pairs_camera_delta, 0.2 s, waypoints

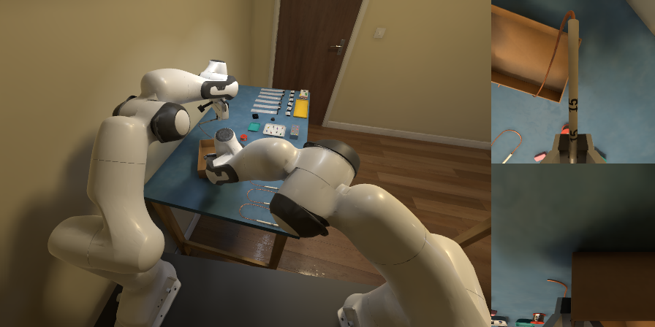R -92 7 956, -5 41 91, -99 9 -9, 3. L -148 -253 1035, -8 74 66, -45 -62 64, 7. Camera 1519, 0 -72 -69

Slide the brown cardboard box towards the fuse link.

R: position x=+0 y=+0 z=+0 grip=+17 | L: position x=+0 y=+0 z=+0 grip=-6
